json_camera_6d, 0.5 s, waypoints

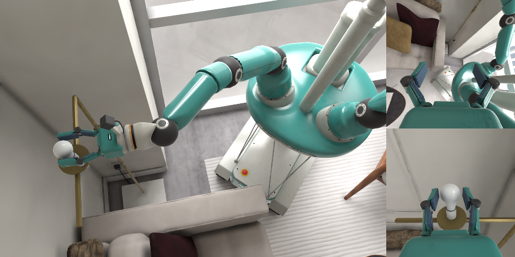R -299 49 716, -98 18 -11, -21 -89 40, 53. L 521 135 733, -79 14 59, -16 -99 3, 96. Camera 2063, -1 -40 -91
{"right": {"position": [-0.299, 0.049, 0.716], "rotation": [0.029, -0.414, -0.910, -0.208, -0.893, 0.400], "gripper": 0.053}, "left": {"position": [0.521, 0.135, 0.733], "rotation": [-0.590, 0.071, -0.804, -0.157, -0.987, 0.028], "gripper": 0.096}}

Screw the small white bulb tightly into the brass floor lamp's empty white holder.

{"right": {"position": [-0.299, 0.048, 0.715], "rotation": [0.027, -0.420, -0.907, -0.347, -0.855, 0.385], "gripper": 0.056}, "left": {"position": [0.521, 0.136, 0.733], "rotation": [-0.590, 0.072, -0.804, -0.157, -0.987, 0.027], "gripper": 0.096}}
